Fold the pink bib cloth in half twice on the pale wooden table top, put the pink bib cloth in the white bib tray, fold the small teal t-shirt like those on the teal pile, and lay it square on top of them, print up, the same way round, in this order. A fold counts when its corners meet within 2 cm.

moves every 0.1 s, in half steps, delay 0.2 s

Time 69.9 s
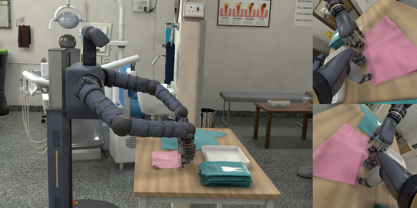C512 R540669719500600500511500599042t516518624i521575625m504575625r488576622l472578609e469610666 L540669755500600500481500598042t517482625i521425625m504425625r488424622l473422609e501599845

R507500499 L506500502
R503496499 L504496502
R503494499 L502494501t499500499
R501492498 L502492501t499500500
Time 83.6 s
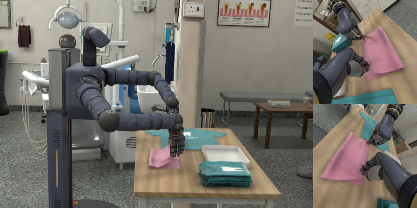C512 R527658716500600500516500599000t514546623i522550626m505549625r487547621l472549610e457604656 L528658760500600500482500598000t515457624i522447626m507454624r488453622l473451609e501588855

R521520502 L522520500
R518522503 L520522499
R516520502 L518520499
R513516499 L515516500
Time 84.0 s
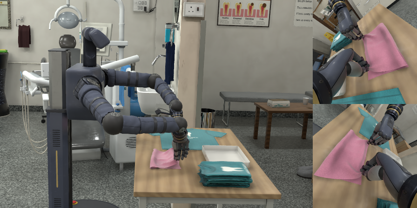C512 R531663716500600500516500599000t514546623i522550626m505549625r487547621l472549610e461607659 L533663760500600500482500598000t515457624i522447626m507454624r488453622l473451609e501592853

R509512499 L510514502
R506508500 L506508500
R504506502t506531482 L504504500
hold
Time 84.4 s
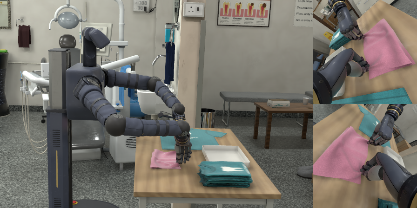C512 R534666716500600500516500599000t514546623i522550626m505549625r487547621l472549610e462608661 L536666760500600500482500598000t515457624i522447626m507454624r488453622l473451609e501595852

hold
hold
hold
R499500497t506531483 L499500502t505465481
R500500496t504520490i497487494m500498498r500505501l499505500 L500500506t503476488i498515493m498502497r499495500l499495501
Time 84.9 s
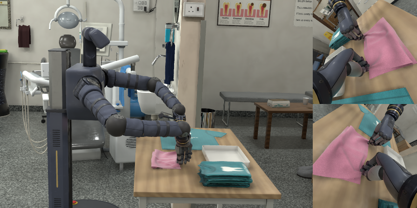C512 R535667716500600500516500599000t514546623i522550626m505549625r487547621l472549610e463608661 L537667759500600500482500598000t515457624i522447626m507454624r488453622l473451609e501595852

R500498494t502498498i499503499m499510500r499514501l499513501 L500500506t501499497i499497499m498490500r500487500l498489501
R500498494t502482502i500513500m500515501r499518501l500519500e498492499 L500500506t500515500i499488500m499483501r500480500l499483501
R500500494t503478502i501516500r500513500 L500500506t499520501i498485500m499482502r500484500l501483500
R498502495t504478502i500516499m500511501r501509499l501506499 L500500506t500521501i498486498m499486501r500491500l501490499
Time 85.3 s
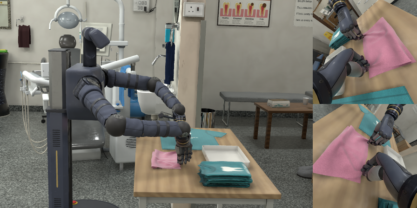C512 R535667715500600500516500599000t512543622i521555626m504557625r487559622l471560610e462608661 L536667761500600500482500598000t515458622i522443626m505446624r487442622l471441610e501595853

R500500496t501491501i500508500r501505499l501504499 L500500506t500509501i499494499r500496500l501495499
R500498496t500499500i500502500 L502498505t500501500i499499499
R500500496i500498500l500503500 L500498504
R500500496 L498500506
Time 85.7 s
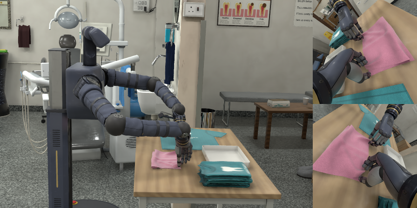C512 R535667714500600500516500599030t516524625i521570626m504568626r488568621l473569609e462607660 L537667762500600500482500598029t515476624i521431625m504433625r487432622l473430609e501595854

Ri500499500 L498500504
hold
hold
R501494498 L502494501
R503488499 L502488501
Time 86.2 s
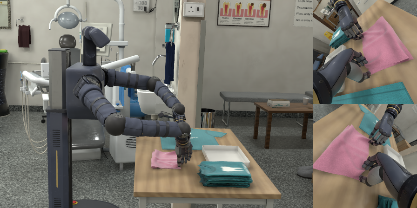C512 R535667713500600500516500599028t515525624i521568626m504568626r488568621l472570609e462607660 L536667763500600500482500598027t515474624i521432625m504433625r487432622l473430609e500595854

R503486499 L504486502
R503486499 L504486502
R503486499 L504486502
R504486500 L504486502
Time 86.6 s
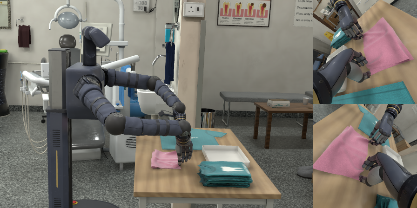C512 R535664713500600500516500599028t515525624i521568626m504568626r488568621l472570609e462606660 L537664763500600500482500598027t515474624i521432625m504433625r487432622l473430609e501594855

R504486500 L504486502
R503486499 L504486502
hold
hold
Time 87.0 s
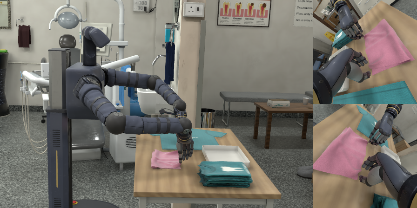C512 R536661713500600500516500599028t515525624i521568626m504568626r488568621l472570609e462606660 L538661763500600500482500598027t515474624i521432625m504433625r487432622l473430609e501592855

R500500500 L500500500
hold
L498500499
R498504504 L498504495
R498508506 L495508491
R497510507 L495512491
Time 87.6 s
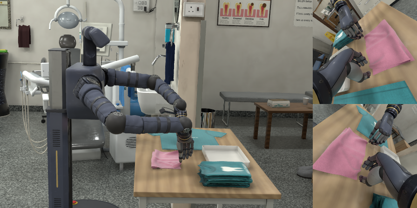C512 R536661713500600500516500599028t515525624i521568626m504568626r488568621l472570609e463606660 L538661763500600500482500598027t515474624i521432625m504433625r487432622l473430609e501592855

R497510507 L495510491
R498510506 L497510492
R498512506 L496510494
R496512505 L497512497
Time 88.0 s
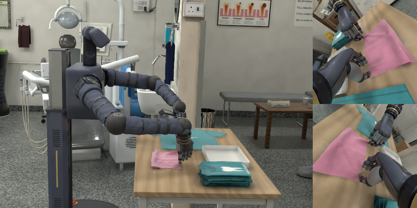C512 R535663714500600500516500599028t515525624i521568626m504568626r488568621l472570609e463607660 L537664761500600500482500598027t515474624i521432625m504433625r487432622l473430609e501594853

R497512503 L497512497
R499512502 L498512499e503496493
R499512502 L498510499e502496494
R499508502 L500506500e501500498
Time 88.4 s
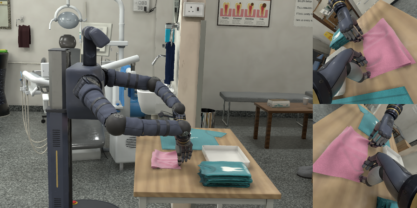C512 R535666715500600500516500599028t515525624i521568626m504568626r488568621l472570609e462608661 L536666760500600500482500598027t515474624i521432625m504433625r487432622l473430609e501594852

Re500494500 Le500504500
hold
hold
Rt500504500i500495500m500495500r500497500l500496500 Lt500496500i500503500m500504500r500505500l500504500
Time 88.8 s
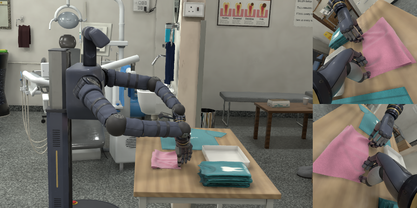C512 R535667715500600500516500599028t515525624i521568626m504568626r488568621l472570609e463607661 L536667760500600500482500598027t515474624i521432625m504433625r487432622l473430609e501595852

Rt500505500m500494500r500496500l500495500 Lt500495500i500504500r500506500l500505500
Ri500494500m500494500l500495500 Lm500504500l500505500
Rt500504500i500494500m500494500r500496500l500495500 Lt500496500i500504500m500504500r500506500l500505500
Rt500504500i500494500m500494500r500496500l500495500 Lt500497500i500504500m500504500r500506500l500505500
